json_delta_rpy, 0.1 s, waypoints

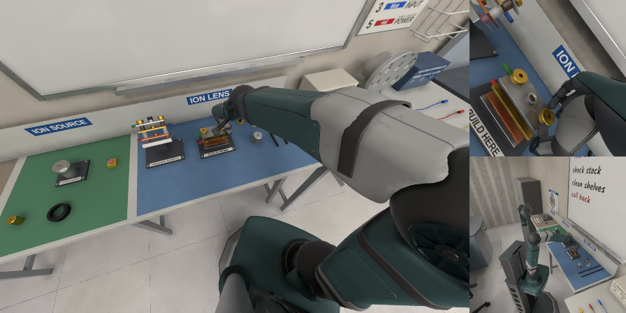R 368 401 91, 7 0 -100, 57 82 4, 17, tips 17 24 107, 17 69 108, 7 43 74. Base. Head 23 58. Camera 4 200 547, 49 20 -85, 38 -92 0

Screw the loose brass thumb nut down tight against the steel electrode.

{"arm": {"position": {"x": 1.8, "y": 0.8, "z": 0.0}, "rotation": {"roll": -5.1, "pitch": -7.8, "yaw": 12.0}, "thumb": {"thumb_x": 0.1, "thumb_y": -0.2, "thumb_z": 0.0}, "index": {"index_x": 0.0, "index_y": 0.1, "index_z": 0.0}, "middle": {"middle_x": 0.0, "middle_y": 0.9, "middle_z": -1.3}}, "base": {"forward": -0.1, "left": 0.0, "turn_left": 0.0}, "head": {"pan": -0.4, "tilt": -0.1}}
